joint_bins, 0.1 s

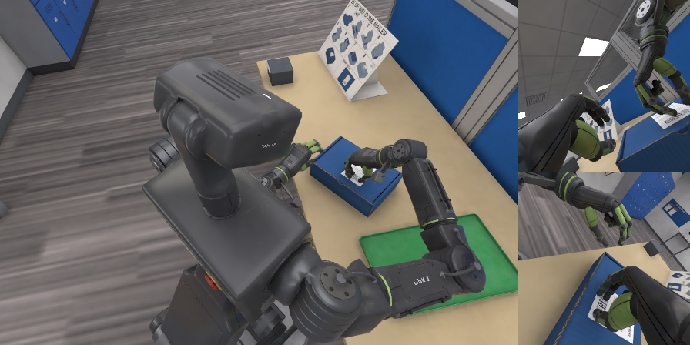R joints 63 30 -66 88 89 -69 -41, 480 -41 886, 0 -1 -100, 0 100 -1, 21, tips 15 29 125, 24 64 125, 7 65 125, -10 40 66, -21 39 60. L joints 0 28 -49 128 -67 -57 75, 434 97 924, 84 -1 -54, -54 1 -84, 30, tips 15 -24 125, 24 -69 125, 6 -69 126, -10 -40 66, -21 -39 59. Torso joints 413. Base. Camera -77 -240 1664, 36 46 -81, 72 -69 -7

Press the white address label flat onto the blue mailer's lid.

126 128 128 127 127 129 127 55 128 128 128 128 128 128 128 128 128 128 128 128 128 128 128 128 128 128 128 128 128 128 79 128 128 128 128 128 128 128 128 128 128 128 128 128 128 128 128 128 128 128
